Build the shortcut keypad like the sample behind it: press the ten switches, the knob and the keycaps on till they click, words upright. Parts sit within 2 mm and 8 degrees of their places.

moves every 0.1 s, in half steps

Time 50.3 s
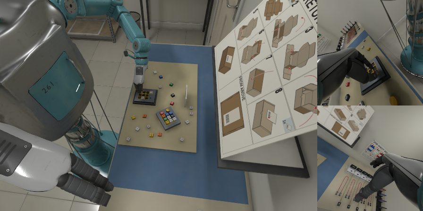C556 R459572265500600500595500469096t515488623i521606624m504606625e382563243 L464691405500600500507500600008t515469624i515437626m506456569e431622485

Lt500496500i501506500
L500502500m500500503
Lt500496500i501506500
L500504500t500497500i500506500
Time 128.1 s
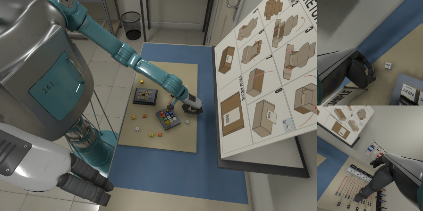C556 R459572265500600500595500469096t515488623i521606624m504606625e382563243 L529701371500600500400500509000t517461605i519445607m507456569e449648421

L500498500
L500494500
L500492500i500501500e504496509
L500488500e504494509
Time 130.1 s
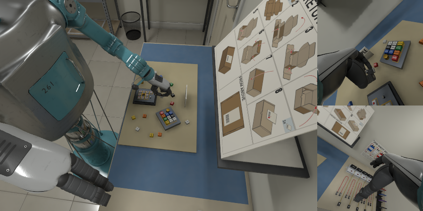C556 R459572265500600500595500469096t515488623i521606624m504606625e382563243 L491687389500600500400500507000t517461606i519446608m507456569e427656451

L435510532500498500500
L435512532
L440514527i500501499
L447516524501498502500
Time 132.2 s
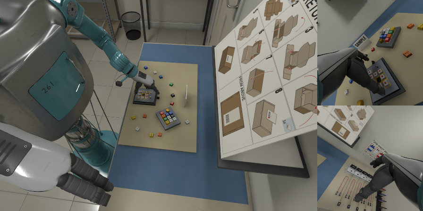C556 R459572265500600500595500469096t515488623i521606624m504606625e382563243 L473690398500600500400500505071t516511623i515395624m506457574e413655463

hold
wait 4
L502496499500504500500t500496501i500501500
L504494500501510502500t500488501i500506501
L507492501501518502500t500484501i500511501
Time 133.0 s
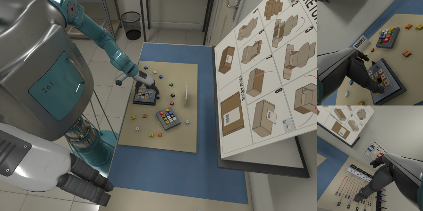C556 R459572265500600500595500469096t515488623i521606624m504606625e382563243 L474689398500600500400500510061t515504624i515399625m506457574e414654463

L507494501499524503500t500486500i500515501
L510494502499532503500t500487500i500514500
L512494501500536504500t500486500i500513500
L513496500501540502500t500485500i500512500
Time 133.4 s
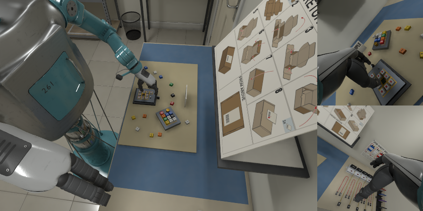C556 R459572265500600500595500469096t515488623i521606624m504606625e382563243 L476688398497600501406497533034t515486624i515417625m506457574e418649469

L513496500501542502500t500488500i500512500
L512498501500544500500t500491500i500512500
L512498501497544499500t500492500i500512500
L512498501496544497500t500501500i500502500
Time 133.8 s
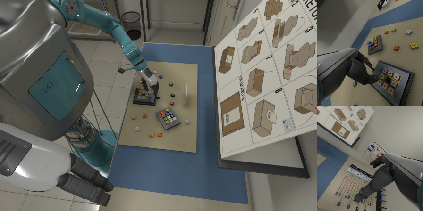C556 R459572265500600500595500469096t515488623i521606624m504606625e382563243 L478688398498600501421498561015t515475624i515432625m506457574e424641475

L514498502496542497500t500498499i500504499m500500498
L513500503496542497500t500499500i500503500m500500501
L510500502494544496500t500497500i500504500m500500501
L511500504493544495500t500497500i500503500m500500501
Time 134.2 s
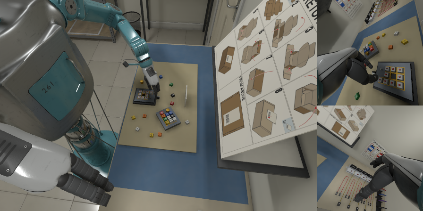C556 R459572265500600500595500469096t515488623i521606624m504606625e382563243 L481688398501600498444502583013t515474624i515435625m506457574e429633480

L511500504491544495500t499500500i500501500
L513502505489542496500t500497499i500503499m500500498
L513502505489542496500t500499500i500501500m500499500
L512502505487544495500i500501500m500499500
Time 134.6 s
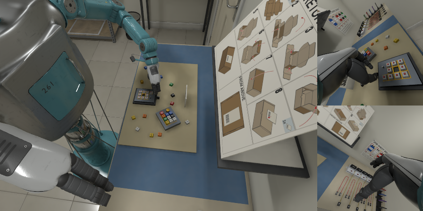C556 R459572265500600500595500469096t515488623i521606624m504606625e382563243 L484688399503600491472510595010t515472624i515436625m506456574e433628481

L512502505485544496500t500498500i500502500m500500498
L513502505483542497500t500500501i499500500m500500501
L513502505484540499500t500499500i500501500m500501501
L513502503484538499500t500497499i500503499m500500499
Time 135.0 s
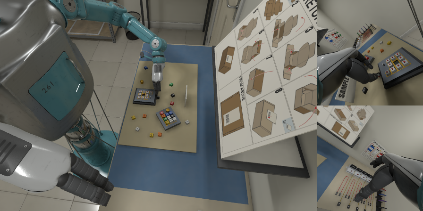C556 R459572265500600500595500469096t515488623i521606624m504606625e382563243 L486688400499598479501521598009t515471624i515437625m506457574e436630477

L510504502487534500500t500499500i500499500m500500501
L508502503487526502500m500500501
L506504504489522501500
L505504502492516502500
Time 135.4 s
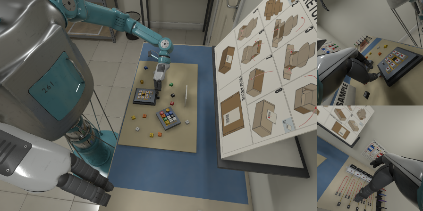C556 R459572265500600500595500469096t515488623i521606624m504606625e382563243 L488689400494595470519530593009t515470624i515436625m506457575e439635471

L505504502496510500500
L503504501498506501500
L500502500
hold
hold
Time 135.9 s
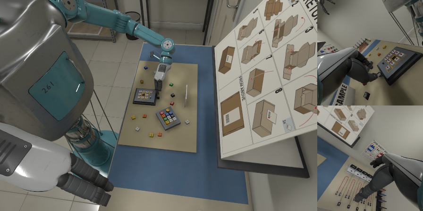C556 R459572265500600500595500469096t515488623i521606624m504606625e382563243 L488689400492595469523532592009t515470624i515436625m506457575e441636469

L498518496500498500500
L497534490500496500500
L496536488500494500500
L498530492
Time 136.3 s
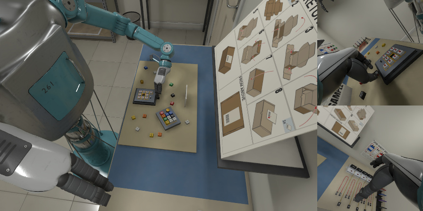C556 R459572265500600500595500469096t515488623i521606624m504606625e382563243 L488695398493595469520532593009t515470624i515436625m506457575e440638467

L498520496
L499510498
L500504500
hold
L500502500500498500500
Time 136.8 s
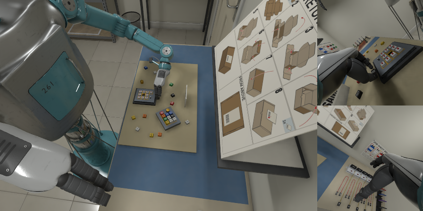C556 R459572265500600500595500469096t515488623i521606624m504606625e382563243 L488697398493595469520532593008t515470624i515436625m506457575e440639466

hold
hold
Lt500498500i500501500
Lt500495500i500503500
L499502498
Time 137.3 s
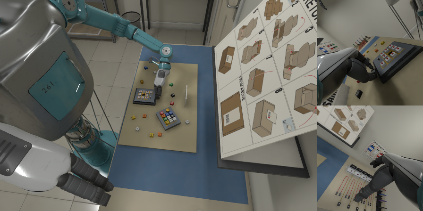C556 R459572265500600500595500469096t515488623i521606624m504606625e382563243 L488698398494595469519532593005t515467624i515438625m506457575e439639466

Lt500495500i500504500
Lt500496500i501504500
Lt499500500
Lt500498499i500502499m500500499
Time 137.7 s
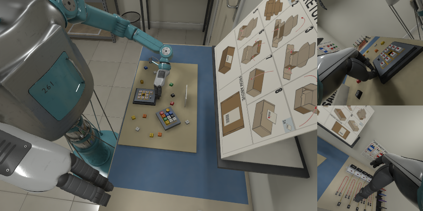C556 R459572265500600500595500469096t515488623i521606624m504606625e382563243 L487698398494595469519532593002t515465625i516441625m506457575e439639466

Lt501493498i501505498m500500497
Lt501492497i500505498
Lt501492498i501505499m500500497
Lm500500497
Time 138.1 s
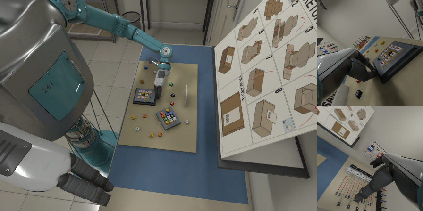C556 R459572265500600500595500469096t515488623i521606624m504606625e382563243 L487698398494595469519532593000t515463624i516441625m506456571e439639466

Li501506498m500500497
Li501507498m500500497
L500498500m500500497
L500490500
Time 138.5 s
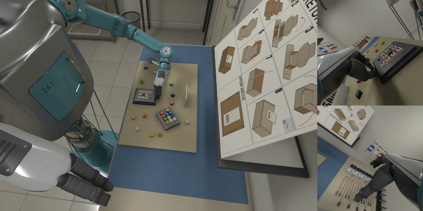C556 R459572265500600500595500469096t515488623i521606624m504606625e382563243 L487697398494595469519532593000t515463624i516441625m507456567e439639466

L500480500t501493498m500500497
L500470500502494499500
L500466500502484499500m500500497
L500474500504468500500
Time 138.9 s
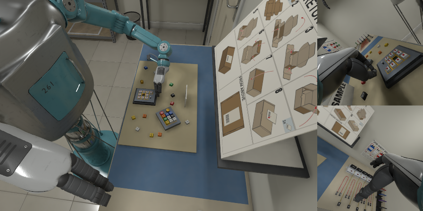C556 R459572265500600500595500469096t515488623i521606624m504606625e382563243 L488691398497595470511531595000t516463624i516441625m507456564e438637470

L502484499506456499500
L502490499507450501500m500499499
L502494499505448502500
L502498499505446502500
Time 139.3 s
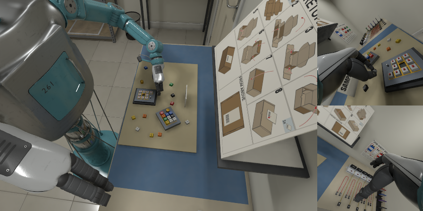C556 R459572265500600500595500469096t515488623i521606624m504606625e382563243 L489690398506597475476525594000t516463624i516441625m507455563e432632478

L501498497505446502500
L500496496505448502500
L499498494504448503500
L504500494504448503500
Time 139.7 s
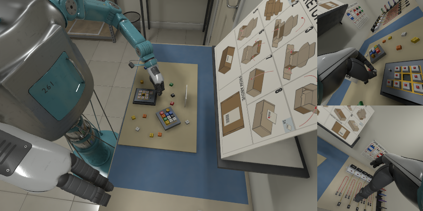C556 R459572265500600500595500469096t515488623i521606624m504606625e382563243 L489689397512598482443521579000t516463624i516441625m507455563e428631481

L505502497504446503500
L506502499506446504500
L507502501506446504500
L507502501504444504500
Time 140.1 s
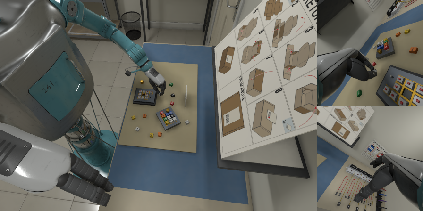C556 R459572265500600500595500469096t515488623i521606624m504606625e382563243 L490689397515598490417517553000t516463624i516441625m507455563e418645473

L506504499504444507500
L504504498504446507500
L505504497504448507500
L505504497504448507500
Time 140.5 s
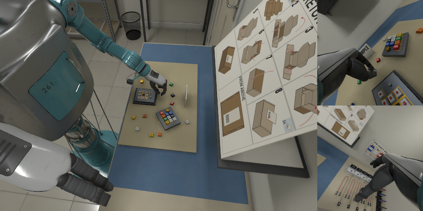C556 R459572265500600500595500469096t515488623i521606624m504606625e382563243 L491690397512599497402512517000t516463624i516441625m507455563e413657458

L505506497504446507500
L505506497501446506500
L505506497501448506500
L505506497501448506500
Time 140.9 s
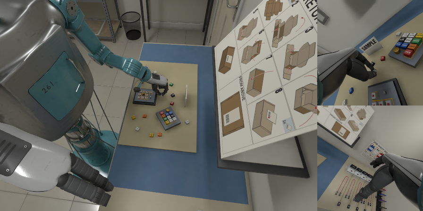C556 R459572265500600500595500469096t515488623i521606624m504606625e382563243 L492691397508600501403508479000t516463624i516441625m507455563e412663442

L505506497499448507500e518510433
L504506498499448507500e530500452
L504506500499450507500e532496457
L505506502498452505500
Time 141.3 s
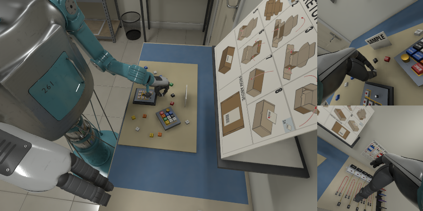C556 R459572265500600500595500469096t515488623i521606624m504606625e382563243 L493692397502600501417503444000t516463624i516441625m507455563e417664430

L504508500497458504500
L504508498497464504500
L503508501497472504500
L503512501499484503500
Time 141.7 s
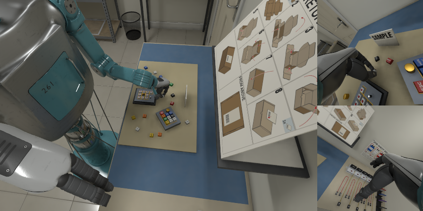C556 R459572265500600500595500469096t515488623i521606624m504606625e382563243 L493694397500600500433499426000t516463624i516441625m507455563e419664421

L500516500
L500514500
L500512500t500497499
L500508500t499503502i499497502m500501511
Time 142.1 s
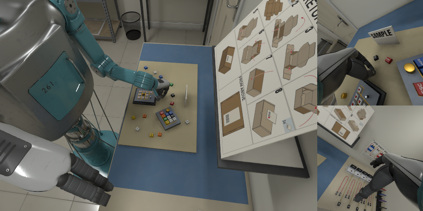C556 R459572265500600500595500469096t515488623i521606624m504606625e382563243 L494696397500600500434500425000t516458623i517445624m507455563e419664421

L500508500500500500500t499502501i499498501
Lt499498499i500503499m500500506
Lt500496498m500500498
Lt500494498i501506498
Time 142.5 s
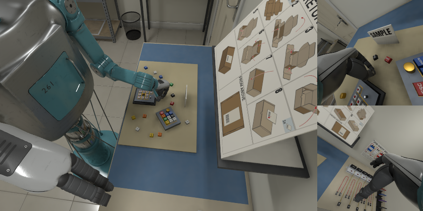C556 R459572265500600500595500469096t515488623i521606624m504606625e382563243 L494697397500600500434500425000t515458623i516446624m507456571e419664421

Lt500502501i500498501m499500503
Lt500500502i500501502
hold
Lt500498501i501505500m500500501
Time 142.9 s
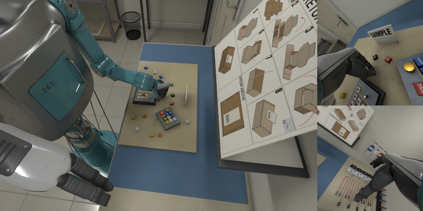C556 R459572265500600500595500469096t515488623i521606624m504606625e382563243 L494697397500600500434500425000t515459625i516445626m506456574e419664421

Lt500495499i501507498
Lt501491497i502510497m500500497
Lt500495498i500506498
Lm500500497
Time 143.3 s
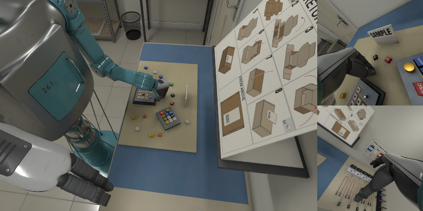C556 R459572265500600500595500469096t515488623i521606624m504606625e382563243 L494697397500600500434500425000t515459625i517448626m506456571e419664421

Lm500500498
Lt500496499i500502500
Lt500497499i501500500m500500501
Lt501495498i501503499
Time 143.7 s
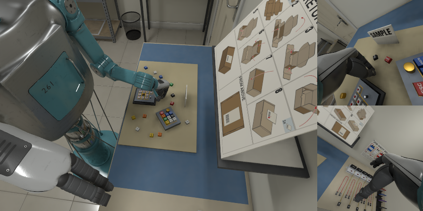C556 R459572265500600500595500469096t515488623i521606624m504606625e382563243 L494697397500600500434500425000t515459625i517447626m506456571e419664421

Lt501494498i501505498m501500500
Lm500500498
L500494500t500496499i500504499
L500474500501504502500t500501499i500499500m500500501
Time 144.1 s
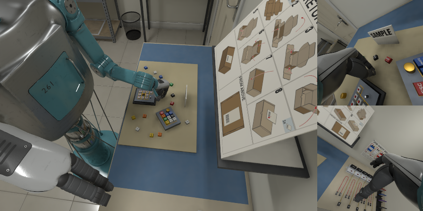C556 R459572265500600500595500469096t515488623i521606624m504606625e382563243 L493696397499600500433500425000t515458624i517447626m506456569e419664421

L500458500504518504500t500510500i499491500m500500504
L501466497514546511500t500513500i499487500m500500505
L499484498523572515500m500500503
L496496497529584517500i499493500
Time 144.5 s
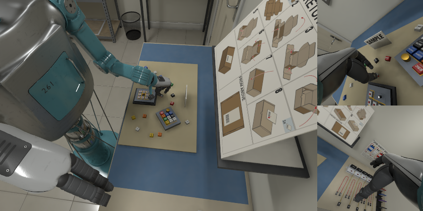C556 R459572265500600500595500469096t515488623i521606624m504606625e382563243 L493690397494599514410501456010t515471624i516436626m506456574e422663426

L494500496531588514500e517488570
L491504495532588506500
L489508496532586502500
L487510495530580497500
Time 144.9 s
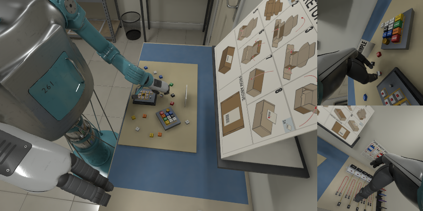C556 R459572265500600500595500469096t515488623i521606624m504606625e382563243 L492691397507592538401500517011t515472624i515435626m506456574e424660441

L487510497526570494500
L489512501517552494500t501499500
L492510502509532496500
L496506500504514498500t500499500
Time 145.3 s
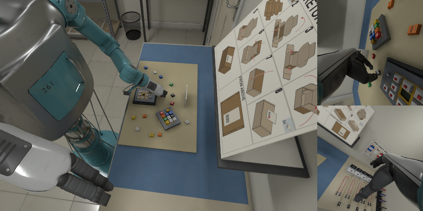C556 R459572265500600500595500469096t515488623i521606624m504606625e382563243 L490693397524587543413500549010t515471624i515435626m506456574e423657452

L498502501502504499500
hold
L500500500
L503504501
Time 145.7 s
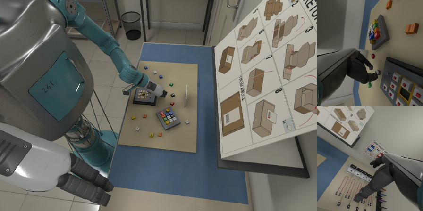C556 R459572265500600500595500469096t515488623i521606624m504606625e382563243 L490693397525587543413500549010t515471624i515435626m506456574e423657453

L504514504500496500500
L505524506500494500500
L503524505500494500500
L503518505500496500500e503500501
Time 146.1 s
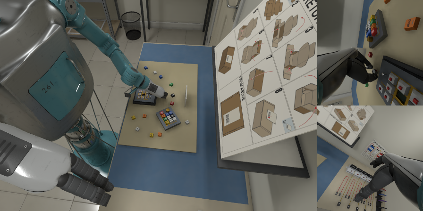C556 R459572265500600500595500469096t515488623i521606624m504606625e382563243 L491697398523587544411500546010t515471624i515435626m506456574e423657452

L502512504
L502508504500498500500
hold
hold
Lt501500500i500503499
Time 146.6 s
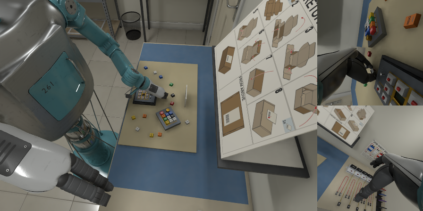C556 R459572265500600500595500469096t515488623i521606624m504606625e382563243 L491699399523587545411500545009t515470624i515435626m506456574e423657452

Lt500496500i500507499
hold
Lt500496500i500505500
Lt500499500i500501500
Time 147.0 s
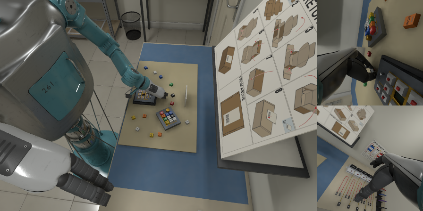C556 R459572265500600500595500469096t515488623i521606624m504606625e382563243 L491699399523587545411500545005t515468625i515440626m506456574e423657452

Lt501495498i501505498m500500498
Lt501493497i501507497m500500497
Lt501493498m500500497
Lt501492498i501507498m500500497
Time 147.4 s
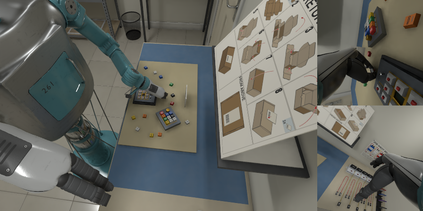C556 R459572265500600500595500469096t515488623i521606624m504606625e382563243 L491699399523587545411500545004t515467624i516441625m506456571e423657452

Lm500500497
Lm500500497
Lm500500497
L502492499
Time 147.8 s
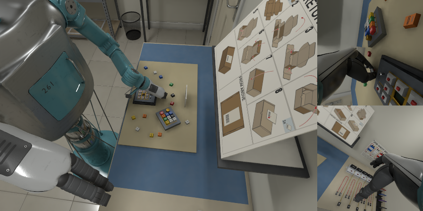C556 R459572265500600500595500469096t515488623i521606624m504606625e382563243 L491699399523587545411500545003t515467624i516441625m506456568e423657452

L500482500m500500497
L501466502496500502500
L501456506491500504500m500500497
L502456517481500512500
